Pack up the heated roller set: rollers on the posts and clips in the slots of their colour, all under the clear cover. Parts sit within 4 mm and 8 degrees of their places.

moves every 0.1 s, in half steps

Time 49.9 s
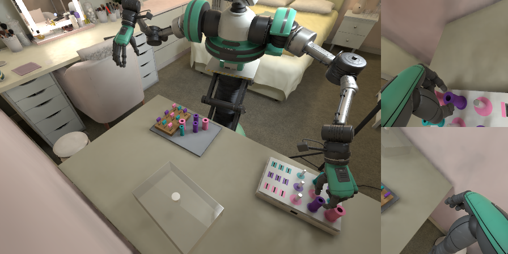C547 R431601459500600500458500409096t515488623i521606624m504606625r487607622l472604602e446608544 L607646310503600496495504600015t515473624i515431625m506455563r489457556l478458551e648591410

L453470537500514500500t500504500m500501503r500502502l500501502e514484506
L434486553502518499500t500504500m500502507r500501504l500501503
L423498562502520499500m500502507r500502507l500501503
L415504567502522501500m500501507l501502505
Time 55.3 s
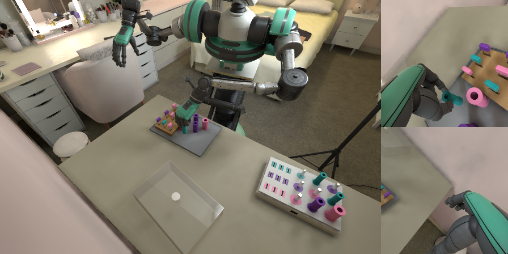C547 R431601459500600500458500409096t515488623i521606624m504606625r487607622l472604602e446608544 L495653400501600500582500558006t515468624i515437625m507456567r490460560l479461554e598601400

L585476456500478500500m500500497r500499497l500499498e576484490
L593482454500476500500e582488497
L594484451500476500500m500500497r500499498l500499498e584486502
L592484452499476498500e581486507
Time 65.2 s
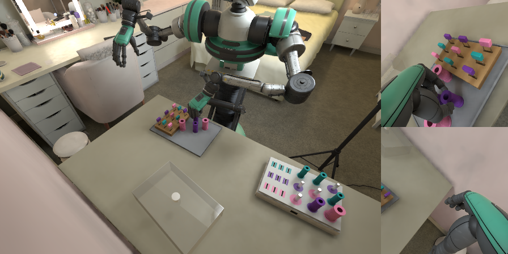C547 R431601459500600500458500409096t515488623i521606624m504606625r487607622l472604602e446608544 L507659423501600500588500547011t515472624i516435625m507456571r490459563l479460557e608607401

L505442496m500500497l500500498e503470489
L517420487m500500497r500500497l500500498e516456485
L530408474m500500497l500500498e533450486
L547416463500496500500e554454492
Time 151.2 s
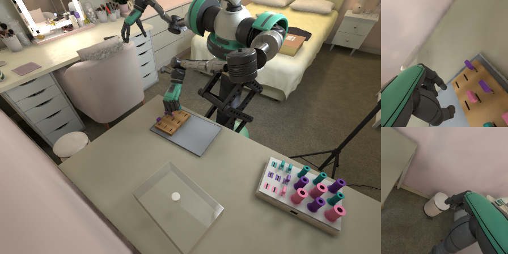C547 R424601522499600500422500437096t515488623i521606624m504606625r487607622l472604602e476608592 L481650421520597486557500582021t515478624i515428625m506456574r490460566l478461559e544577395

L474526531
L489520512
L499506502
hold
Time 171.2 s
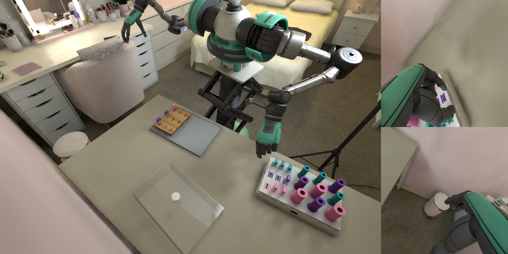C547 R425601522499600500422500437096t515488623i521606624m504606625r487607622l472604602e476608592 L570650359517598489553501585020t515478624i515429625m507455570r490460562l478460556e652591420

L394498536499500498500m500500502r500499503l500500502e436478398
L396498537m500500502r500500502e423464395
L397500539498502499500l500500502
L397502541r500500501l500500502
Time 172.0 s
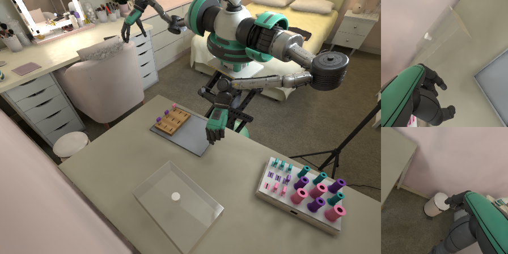C547 R425601522499600500422500437096t515488623i521606624m504606625r487607622l472604602e476608592 L525650377518598488554501584021t515478624i515428625m506456574r490460566l478460559e609577383

L401500552499502498500
L401498554
L404500556500502500500
L404498557e384498511
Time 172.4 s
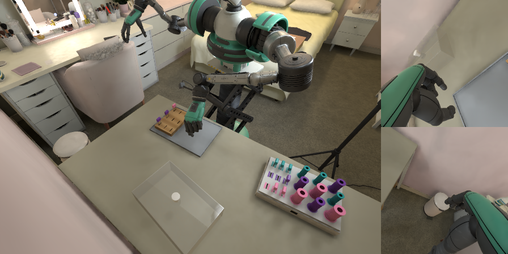C547 R425601522499600500422500437096t515488623i521606624m504606625r487607622l472604602e476608592 L506650387519597487555500584021t515478624i515428625m506456574r490460566l479461560e581576380

L405498559500502500500e387498521
L405500561e392504530
L408500563498502501500e397508539
L410500564498502501500e403512545
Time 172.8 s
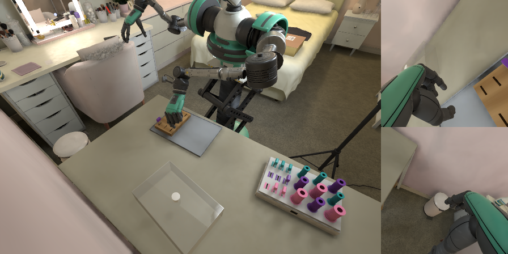C547 R424601522499600500422500437096t515488623i521606624m504606625r487607622l472604602e476608592 L482650402520597487556500583021t515478624i515428625m506456574r490460566l479461560e557577387

L410498564e409510552
L410500564500502500500e413512559
L418504560e423514562
L442518542
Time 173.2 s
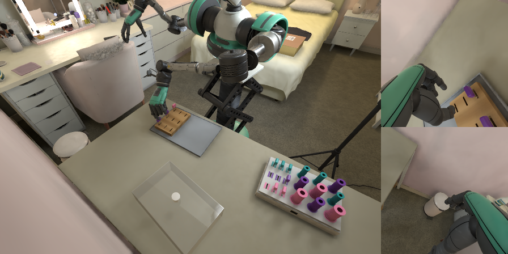C547 R424601522499600500422500437096t515488623i521606624m504606625r487607622l472604602e476608592 L466650415521597487556499583021t515478624i515428625m506456574r490460566l479461560e538580399

L468526524
L488520508
L498508501
hold
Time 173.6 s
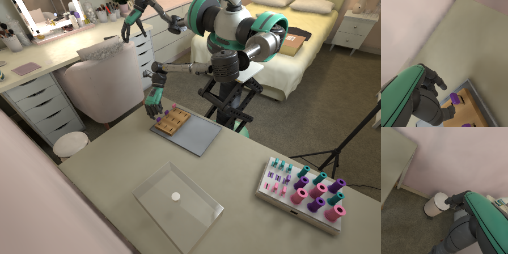C547 R424601522499600500422500437096t515488623i521606624m504606625r487607622l472604602e476608592 L459654419520597487556500583021t515478624i515428625m506456574r490460566l479461560e534583404

hold
L499510498
L499522496
L501528496
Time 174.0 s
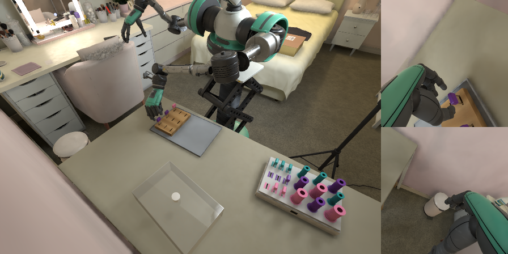C547 R425601522499600500422500437096t515488623i521606624m504606625r487607622l472604602e476608592 L459657419520597487556500583021t515478624i515428625m506456574r490460566l479461560e534584404

L501526498
L502516499
hold
hold
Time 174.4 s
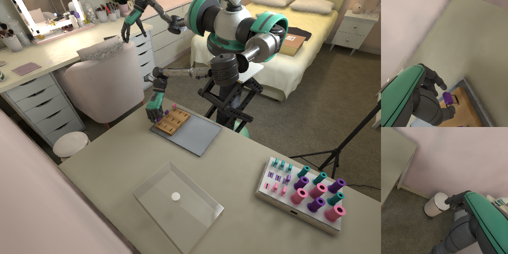C547 R425601522499600500422500437096t515488623i521606624m504606625r487607622l472604602e476608592 L459661419520597487557500583021t515478624i515428625m506456574r490460566l479461560e534586404

Lt500498500i500502500
Lt500496500i500504500
Lt500496500
Lt500496500i500504500
Lt500497500i500504500
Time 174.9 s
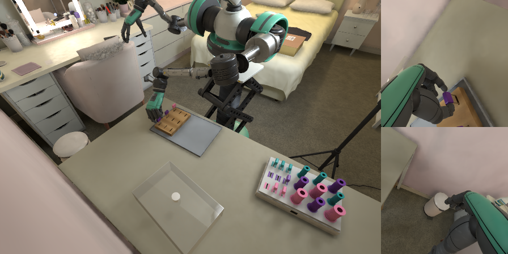C547 R424601522499600500422500437096t515488623i521606624m504606625r487607622l472604602e476608592 L459661419520597487556500583014t515474624i516432625m506456574r490460566l479461560e534586404

Lt500497500i500504500
Lt500497500i500504500
Lt500496500i500504500
Lt500498499i500503499
Lt501492498i501508497m500500498r500500498l500499498
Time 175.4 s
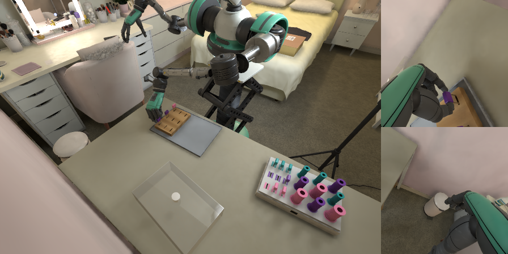C547 R425601522499600500422500437096t515488623i521606624m504606625r487607622l472604602e476608592 L459660419520597487556500583011t515472624i516435625m506456574r490460566l479461560e534586404

Lt501487496i502513495m500500497r500500497l501500497
Lm500500497l501500497
L500496500t501486496i501512497m500500497r500500497l501500497
L500476500m500500497r500500497
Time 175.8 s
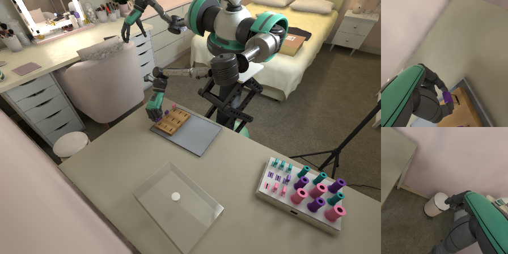C547 R424601522500600500422500437096t515488623i521606624m504606625r487607622l472604602e476608592 L459660419520597487556500583010t515471624i515436625m506456570r490460562l479461556e534586404

L503454497m500500497l500500498
L517448489t501488497m500500497r500500497l500500498e517466480
L539454476e533464465
L565470460m500500497r500499497l500499498e556472450
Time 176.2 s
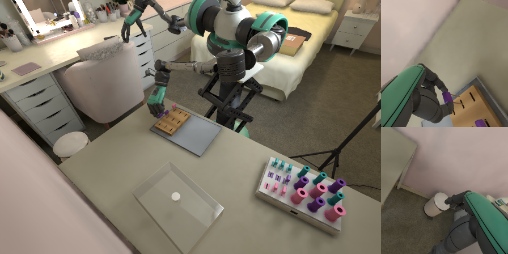C547 R424601522500600500422500437096t515488623i521606624m504606625r487607622l472604602e476608592 L465650415519597486557500582010t515471624i515436625m506456567r490460559l479461554e538580399

L587486447500498500500e578482439
L593492441m500500497l500499498e591484440
L595496441m500499498r499499498e595488447
L593494441e598488457
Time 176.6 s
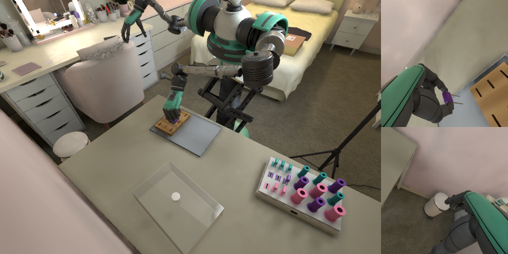C547 R425601522500600500422500437096t515488623i521606624m504606625r487607622l472604602e476608592 L485648402519597486556501583010t515471624i515436625m506455563r490459557l479459551e557576387

L593494441500498500500e604490463
L595494441r500498499l500499499e609494472
L595496441e613500481
L593494441500498500500e618500490
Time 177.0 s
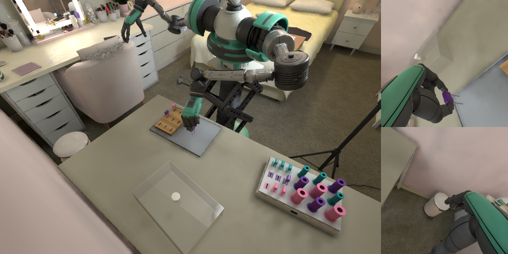C547 R424601522500600500422500437096t515488623i521606624m504606625r487607622l472604602e476608592 L503647391518597486555501583010t515471624i515436625m506455563r490457556l478458551e581575380

L593496441e621504500
L594494443502498499500e622508512
L593492441
L593494441500498500500
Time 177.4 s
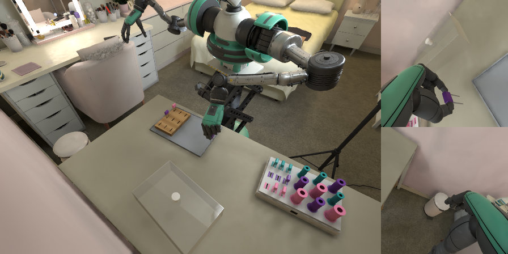C547 R424601522500600500422500437096t515488623i521606624m504606625r487607622l472604602e476609592 L526646376518597487554501584010t515471624i515436625m506455563r490457556l478458550e608577383

L593496441
L594496443
L593494441501498502500
L593494441
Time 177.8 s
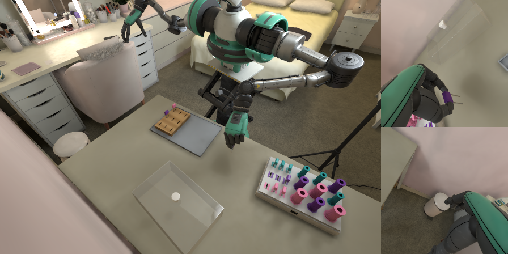C547 R425601522499600500422500437096t515488623i521606624m504606625r487607622l472604602e476609592 L543645365518598487553501584010t515471624i515436625m506455563r490457556l478458550e633584395

L593496441
L593496441500498500500
L593494441e549518567
L593494441e541520563
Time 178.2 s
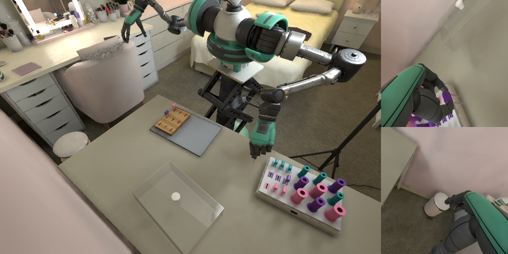C547 R425601522500600500422500437096t515488623i521606624m504606625r487607622l472604602e476608592 L564644352517598488553501585010t515471624i515436625m506455563r490457556l478458550e647588411

L593496441
L590500444501498502500
L579504450
L552518466e505506517
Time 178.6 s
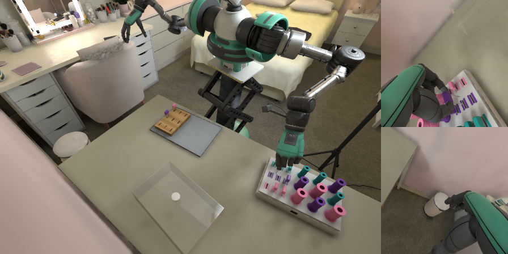C547 R425601522500600500422500437096t515488623i521606624m504606625r487607622l472604602e476608592 L583644340517598488552502586010t515471624i515436625m506455563r490457556l478458550e653589421

L527530484
L511524495
L502512499
hold
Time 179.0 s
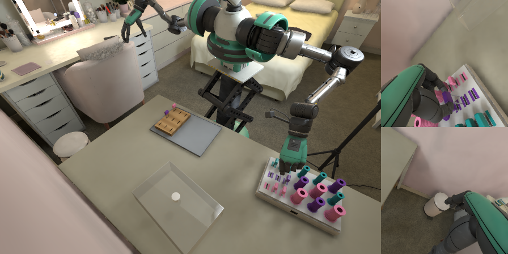C547 R425601522499600500422500437096t515488623i521606624m504606625r487607622l472604602e476608592 L587649337517598488552502586010t515471624i515436625m506455563r490457556l478458550e653590421

hold
hold
L499504504499502502500t500487497
L498508507498502507500
L499510504499502504500
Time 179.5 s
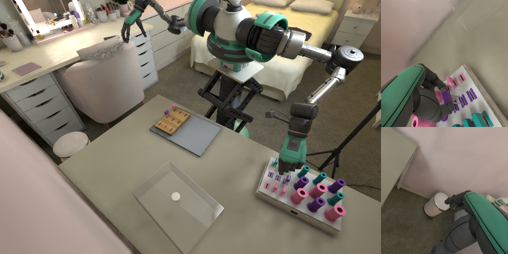C547 R425601522499600500422500437096t515488623i521606624m504606625r487607622l472604602e476608592 L586650338514598487552504585010t514471624i515436625m506455563r490457556l478458550e654590423

L500510500
L503512497
L505512494
L503510495
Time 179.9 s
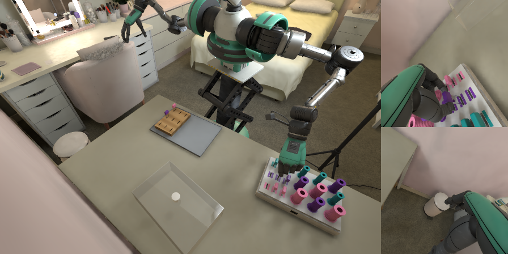C547 R425601522499600500422500437096t515488623i521606624m504606625r487607622l472604602e476608592 L587652338514598487553504585010t514471624i515436625m506455563r490457556l478458550e654590422

L501508498
hold
L500502500
hold
hold
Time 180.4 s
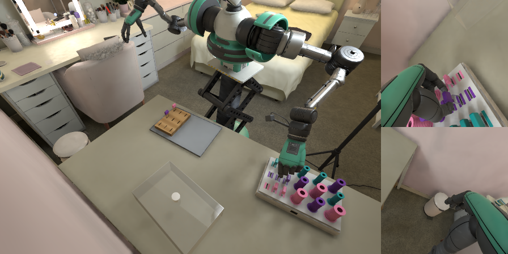C547 R425601522499600500422500437096t515488623i521606624m504606625r487607622l472604602e476608592 L587653337514598487553504585010t514471624i515436625m506455563r490457556l478458550e653590422

L501510502
L499522502
L499524502
L500522500
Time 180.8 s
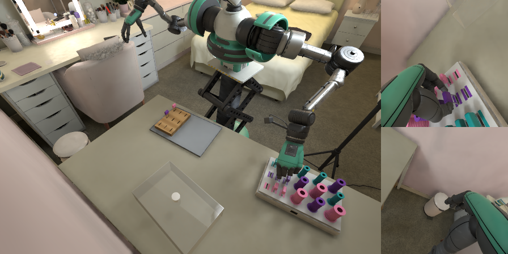C547 R425601522499600500422500437096t515488623i521606624m504606625r487607622l472604602e476608592 L587657338514598487553504585010t514471624i515436625m506455563r490457556l478458550e653590421

L500512500
hold
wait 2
Lt501491497i501510497
L500498500t500497499i500503499
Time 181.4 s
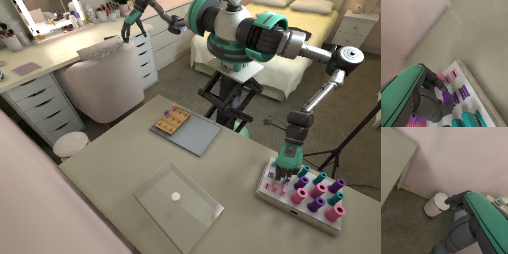C547 R425601522499600500422500437096t515488623i521606624m504606625r487607622l472604602e476608592 L587659338514598487553504585010t514471624i515436625m506455563r490457556l478458550e653590421

Lt500501500i500499500e502508506
L500494500t500501500
L500476500t500502500i500498500
L493460504t500502500i500498500
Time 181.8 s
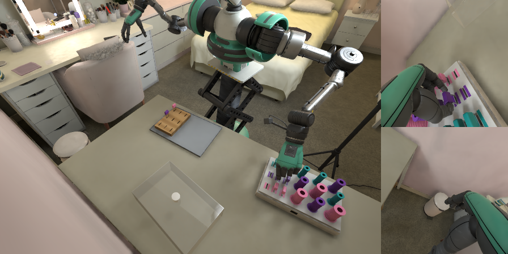C547 R425601522499600500422500437096t515488623i521606624m504606625r487607622l472604602e476608592 L587656338514598487553504585013t514473624i515434625m506455563r490457556l478458550e653591422

L472458519t500505500i500495500m500500502r500501501l500501501
L448466534t501505500i500495500m500501505r500501502l501503503
L429482548m500502508r500502506l500501504e490500480
L416494556499502498500m500501508r500501504l500501503e479502464
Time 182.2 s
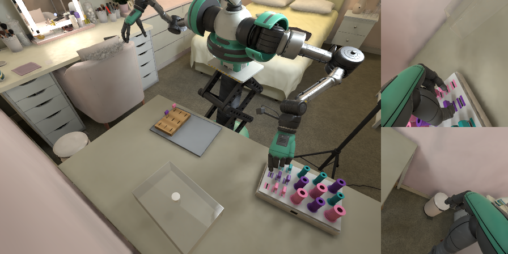C547 R425601522499600500422500437096t515488623i521606624m504606625r487607622l472604602e476608592 L577650345514598487553504585020t514478624i515429625m506456568r490458558l478461553e652590420

L411498558r500503504l501500506e471498452
L411500560501500498500r500501505e464492442
L412500561501500498500m500500502e455484434
L412500561r500499503l500500502e446476428
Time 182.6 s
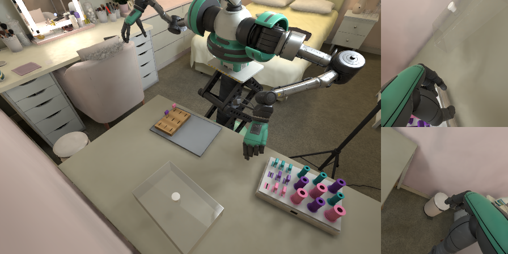C547 R425601522499600500422500437096t515488623i521606624m504606625r487607622l472604602e476608592 L557649358515598487554503584021t515478624i515428625m506456573r490460564l479461559e645588408

L414500561499502498500e431468422
L414500563r500500501
L413500565
L414498563
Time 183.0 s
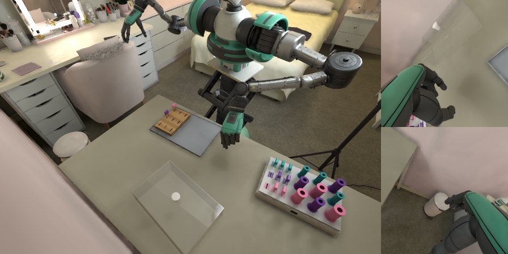C547 R425601522499600500422500437096t515488623i521606624m504606625r487607622l472604602e476608592 L538650372516598486554503584021t515479624i515428625m506457574r490460566l479461560e627582391

L415500565499502498500
L415500567e371470453
L415498567e369472466
L415498567501500498500
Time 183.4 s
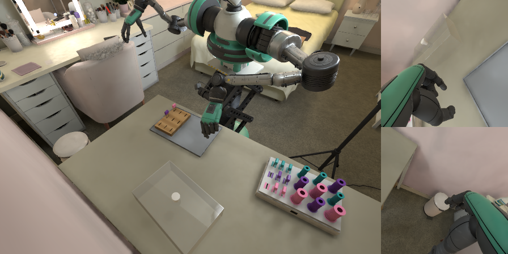C547 R425601522499600500422500437096t515488623i521606624m504606625r487607622l472604602e476608592 L522650384517598486555503583021t515479624i515428625m506457574r490460566l479461560e601576381

L416500569
L418498568499502498500
L418500570e383500514
L418500570e385496526
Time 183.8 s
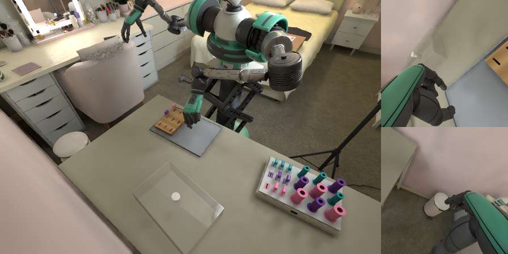C547 R424601522499600500422500437096t515488623i521606624m504606625r487607622l472604602e476608592 L504650399519597486555501583021t515479624i515428625m506457574r490460566l479461560e573576381

L419498572500502500500e389492535
L419500572e394500544
L419500572500502500500e402508550
L421500571e411512553
